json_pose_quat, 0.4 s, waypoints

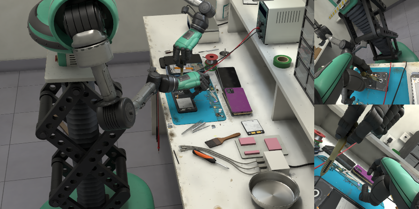R 427 52 814, 60 12 -79, 77 16 62, 15, tips 17 26 106, 17 68 108, 7 44 74, -10 40 66, -21 39 59. L 362 145 888, -2 -6 -100, 83 55 -5, 6, tips 15 -36 125, 24 -57 125, 6 -58 125, -10 -42 60, -22 -41 54. Base. Camera 75 -1509 1888, 9 81 -58, 99 -12 -1
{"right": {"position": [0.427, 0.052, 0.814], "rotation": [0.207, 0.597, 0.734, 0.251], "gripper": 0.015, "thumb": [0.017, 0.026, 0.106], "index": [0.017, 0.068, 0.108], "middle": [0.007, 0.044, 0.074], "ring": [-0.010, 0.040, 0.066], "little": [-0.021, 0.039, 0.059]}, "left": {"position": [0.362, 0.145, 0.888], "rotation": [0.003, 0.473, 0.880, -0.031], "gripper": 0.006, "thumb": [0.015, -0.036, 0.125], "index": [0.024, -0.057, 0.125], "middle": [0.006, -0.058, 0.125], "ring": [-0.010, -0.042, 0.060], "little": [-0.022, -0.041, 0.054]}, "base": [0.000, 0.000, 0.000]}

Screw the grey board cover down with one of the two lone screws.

{"right": {"thumb": [0.017, 0.025, 0.107]}, "left": {"position": [0.358, 0.144, 0.889], "rotation": [0.025, 0.065, 0.997, -0.032], "gripper": 0.000, "thumb": [0.016, -0.040, 0.124], "index": [0.023, -0.054, 0.124], "middle": [0.006, -0.057, 0.124], "ring": [-0.011, -0.042, 0.060]}}
